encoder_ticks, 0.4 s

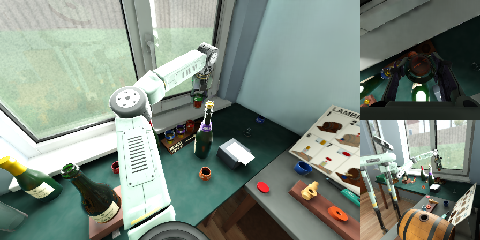R joints -22 112 82 73 84 94 -54, 842 -173 248, 28 1 -96, 1 -100 0, 52. Torso joints 597. Base. Head -6 38. Camera 242 -9 579, 78 -8 -61, -11 -99 0
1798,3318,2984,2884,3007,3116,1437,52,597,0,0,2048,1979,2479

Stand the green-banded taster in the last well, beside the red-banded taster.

1832,3282,3020,2855,3037,3081,1440,47,597,0,0,2048,1978,2478
